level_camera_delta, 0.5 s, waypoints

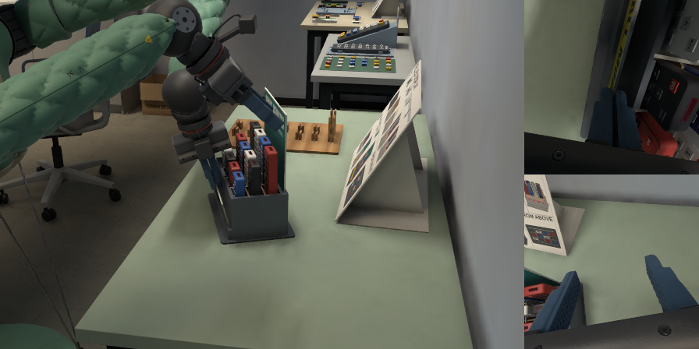R 11 311 974, 69 71 14, 20 0 -98, 68. L -99 533 1208, 25 96 8, 95 -26 19, 2. Base. Camera 617, 0 39 92, 100 0 0

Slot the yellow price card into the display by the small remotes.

R500500500 L501504497497500499498 B500500500
